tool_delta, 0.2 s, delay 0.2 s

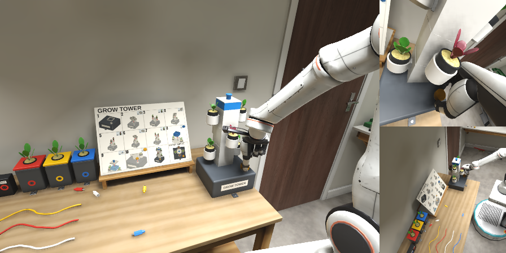R 260 494 751, 0 100 0, 29 0 96, 22, tips 20 37 176, 23 98 178, 9 64 99, -14 59 88, -31 58 79. Base. Camera 616, 1 39 92, 100 -3 0

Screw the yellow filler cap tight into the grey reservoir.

R500500500500500500482t478513500i520488500m500500500r500500500l500500500 B500500500
